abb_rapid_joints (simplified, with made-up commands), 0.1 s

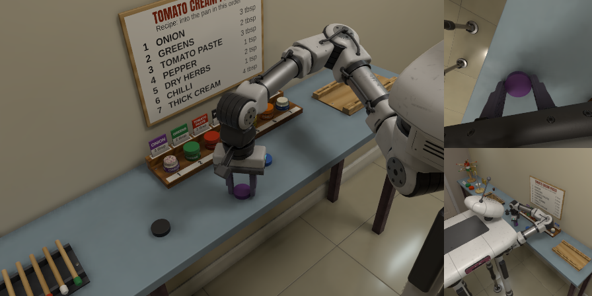R joints 26 107 -79 127 110 -88 152, 515 242 737, 0 0 -100, 76 65 0, 41. Torso joints 365. Base. Camera 16 618 1379, 65 -43 -63, -61 -79 -8
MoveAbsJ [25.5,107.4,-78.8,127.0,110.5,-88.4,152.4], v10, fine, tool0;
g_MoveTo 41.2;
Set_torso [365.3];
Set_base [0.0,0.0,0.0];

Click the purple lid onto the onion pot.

MoveAbsJ [25.7,108.9,-76.5,125.1,113.1,-89.9,154.0], v100, fine, tool0;
g_MoveTo 31.5;
Set_base [0.2,0.0,0.0];
